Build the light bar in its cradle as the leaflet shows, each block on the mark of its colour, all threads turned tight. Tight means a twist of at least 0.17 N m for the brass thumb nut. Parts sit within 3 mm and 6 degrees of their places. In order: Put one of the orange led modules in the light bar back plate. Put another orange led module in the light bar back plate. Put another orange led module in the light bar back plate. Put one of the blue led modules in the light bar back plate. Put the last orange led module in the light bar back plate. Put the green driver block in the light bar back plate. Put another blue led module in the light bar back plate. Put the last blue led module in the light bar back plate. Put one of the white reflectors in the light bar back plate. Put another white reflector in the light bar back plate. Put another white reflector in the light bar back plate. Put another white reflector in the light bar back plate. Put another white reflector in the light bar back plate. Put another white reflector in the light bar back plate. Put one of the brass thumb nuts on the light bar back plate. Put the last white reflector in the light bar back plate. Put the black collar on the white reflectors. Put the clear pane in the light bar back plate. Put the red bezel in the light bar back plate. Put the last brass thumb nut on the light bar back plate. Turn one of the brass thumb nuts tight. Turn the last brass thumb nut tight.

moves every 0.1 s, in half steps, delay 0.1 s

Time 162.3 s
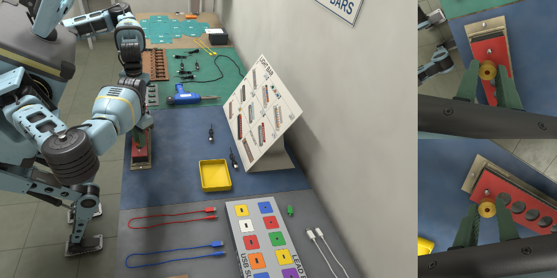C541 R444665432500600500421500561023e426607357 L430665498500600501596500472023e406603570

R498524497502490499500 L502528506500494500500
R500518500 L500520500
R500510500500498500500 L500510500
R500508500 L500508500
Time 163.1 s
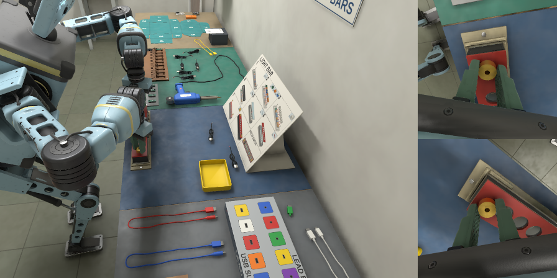C541 R443671431500600500416500554023e425610356 L431672500500600501597500477023e406606572

R500504500 L500504500
R500508500500500500490 L500508500500498500490
hold
R500504500500508500500 L502502499500508500500
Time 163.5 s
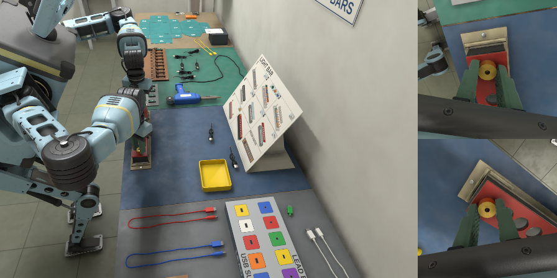C541 R442672431501600500416500554023e425610356 L431673500500600501598500478023e406607572

R500504500500546500500 L502502499500546500500
R500504500500586500500e500500500 L502502499500586500500
R500504500500606500500 L502502499500606500500
R500504500500612500500e500498500 L502502499500612500500
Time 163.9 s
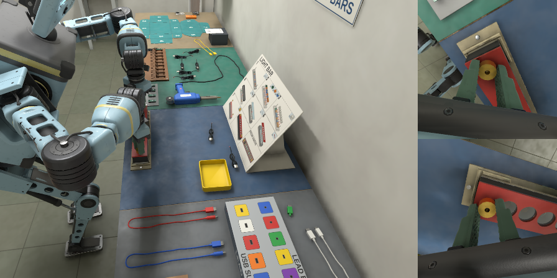C541 R443672431501600500446500584023e425610356 L431673500500600501580501440023e406608572

R500504500500612500500 L502502499500612500500
R500504503500612500500 L502502499500610500500
R500504503500612500500e501498502 L502502499500612500500e500500500
R500504503500610500500 L502502499500612500500
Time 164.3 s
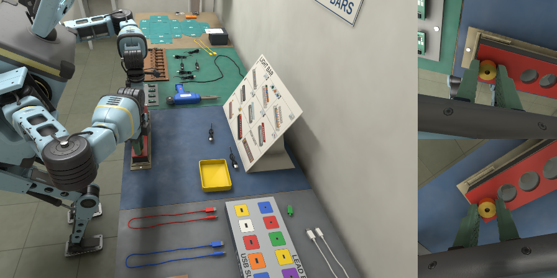C541 R443672431500600500526500597023e425611356 L431673500500600501510501401023e406610572

R500504503500610500500 L502502499500612500500
R500504503502612499500e500498503 L502502499498612501500
R500504503502612499500 L502502499498610501500
R500504503503612500500 L500502500500612500500
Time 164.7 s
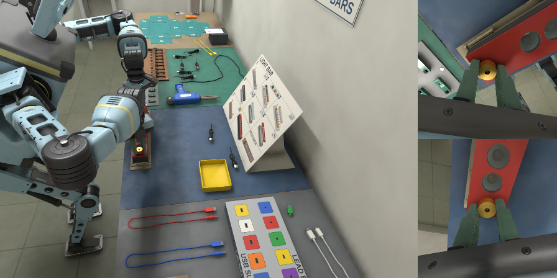C541 R442672430500600500588500547023e425610356 L431673500500600501433500425023e406610572

R500504503503612500500e500498500 L500502500500612500500e500502503
R501504504500612500500 L502500499500610500500
R502504503500612500500 L502500499500610500500
R502504503502612499500 L502500499498610501500
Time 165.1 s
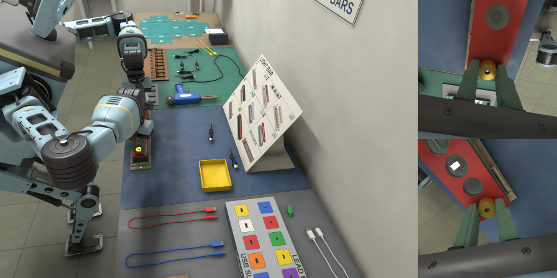C541 R442672431500600500594500467023e425610356 L431673500500600501400500498023e406611572

R502504503502610499500e500496500 L502500499498610501500e500500500
R502502503500610500500 L502500499500610500500
R502502503500612500500 L502500499500610500500
R501502502499612498500 L502500499500610500500
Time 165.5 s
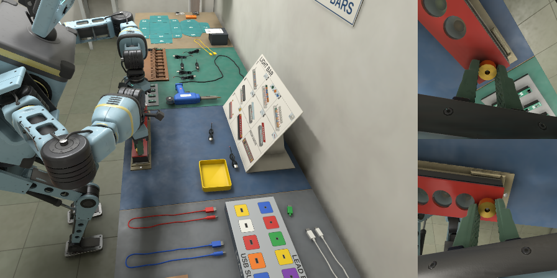C541 R442672431499600500541500409023e425609356 L431673500500600501431500572023e406612572

R501502502499612498500e500496500 L502500499500612500500
R501502502499612498500 L502500499500612500500
R501502502500612500500 L502500499500610500500e500500500
R501502502500612500500 L502500499500610500500
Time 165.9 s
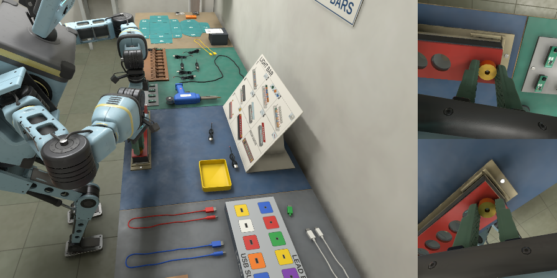C541 R442672431500600500460500408023e425609356 L431673500500600501506499600023e406614572

R501502502500612500500 L502500499500610500500
R501502502500602500500e500498500 L502500499500602500500
R501502502500566500500 L502500499500564500500
L502500499500524500500
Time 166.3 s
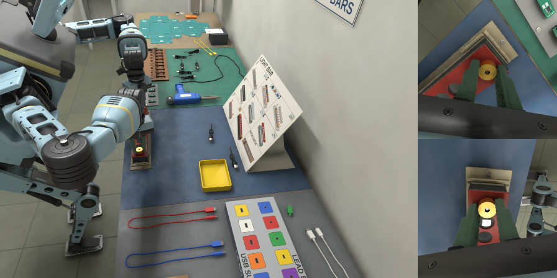C541 R442672431500600500408500461023e425610356 L431673500500600501573500568023e406614573

hold
hold
R500502500500500500510 L502500499500498500510
R500502500500500500508 L502500499500498500508
